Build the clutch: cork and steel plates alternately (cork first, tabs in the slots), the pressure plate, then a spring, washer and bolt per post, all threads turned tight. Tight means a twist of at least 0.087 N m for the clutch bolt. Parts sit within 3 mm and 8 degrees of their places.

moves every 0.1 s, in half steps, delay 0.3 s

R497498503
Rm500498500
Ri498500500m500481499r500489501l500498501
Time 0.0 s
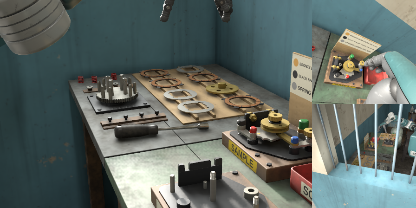C519 R518528468499600500600501494096t515488623i521606624m504606625r487607622l472604602e454514406

Ri496500500m500456485r500458494l502476507
Ri495500500m502445462r502437467l506446496
Rm502458456r503449447l507439468
Ri498500500m502482468r502476456l505461455
Rr501496479l501489465
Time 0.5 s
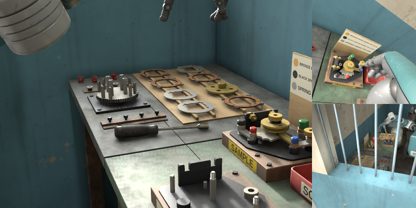C519 R518528468499600500600501494081t515488623i517606624m504562610r488563614l474578609e454514406

Rm500499494l500501483
Rm500500496r500500498
R498502504500498500500r500501496l501500497
R497508508497492503500
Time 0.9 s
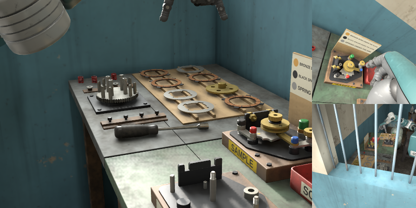C519 R518528468499600500600501494072t515488623i516605624m506544577r490539570l478539563e454514406

R495516515495482507500r500500498e500496500
R494528524495470510500r500500499e497494497
R491538532494458511500e496496496
R488546538494448514500e500492500
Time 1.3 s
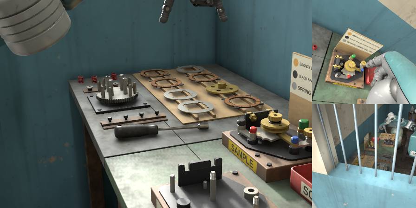C519 R518530470497600499600503501072t515488623i516605624m506544575r490540567l479539560e454514406

R486552542496440514500e499490499
R485558543501436513500e497492497
R484558542504434510500e499494499
R485556537508436506500e497492497
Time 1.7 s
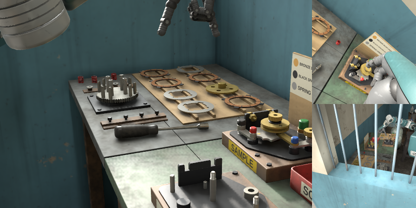C519 R515539477489599492592513537072t515488623i516605624m506544575r490540566l479539560e454512406

R488554535513440502500e497492497
R493550531514446498500e497492497
R499546525516454494500
R502542520516462491500
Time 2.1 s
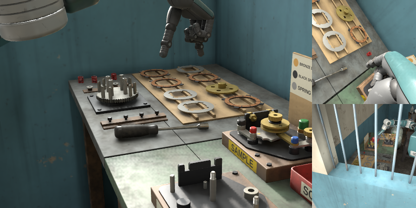C519 R513552485488599491564515575072t515488623i516605624m506544575r490540566l479539560e454510406

R506538513518470490500
R509528508513476488500e497468494
R510524505511484488500
R510514502508490488500
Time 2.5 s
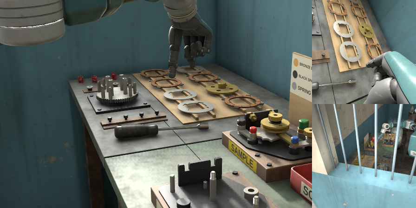C519 R514561489495600500540502592072t515488623i516605624m506544575r490540566l479539560e454515406

R504514502506494495500
hold
hold
R497498503499498499500
